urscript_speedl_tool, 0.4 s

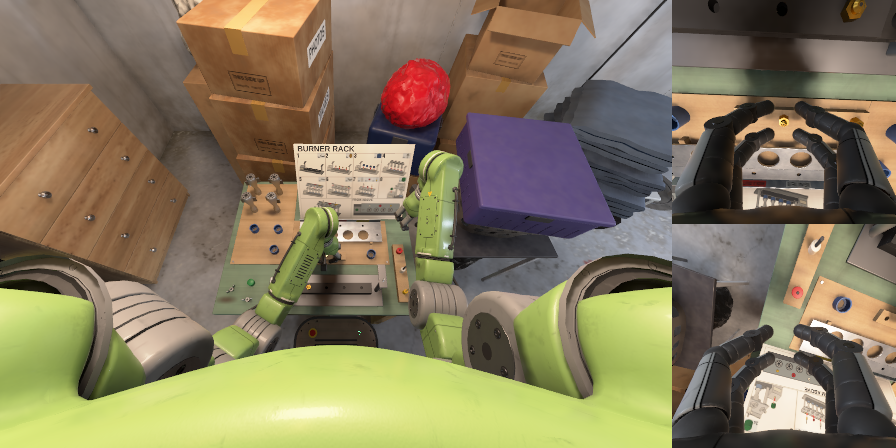R 246 658 359, 0 100 0, -94 0 -35, 22, tips 19 -19 146, 18 19 147, -18 19 147, -18 -19 146. L -38 759 273, 0 100 0, -100 0 -1, 22, tips 18 19 146, 18 -19 146, -18 -19 146, -18 19 146. Base. Head 0 62. Camera 813, 0 88 47, 100 0 0

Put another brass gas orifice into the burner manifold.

speedl(in_tool([0.000, 0.000, 0.000, 0.00, 0.00, 0.00]), a=5) # right
rq_move(211) # right
set_thumb([0.000, 0.000, 0.000]) # right
set_index([0.000, 0.000, 0.000]) # right
set_middle([0.000, 0.000, 0.000]) # right
set_ring([0.000, 0.000, 0.000]) # right
speedl(in_tool([0.002, 0.001, 0.051, 0.00, 0.00, 0.03]), a=5) # left
rq_move(211) # left
set_thumb([0.000, 0.000, 0.000]) # left
set_index([0.000, 0.000, 0.000]) # left
set_middle([0.000, 0.000, 0.000]) # left
set_ring([0.000, 0.000, 0.000]) # left
set_base([0.000, 0.000, 0.000])
set_head([0.00, 0.00])
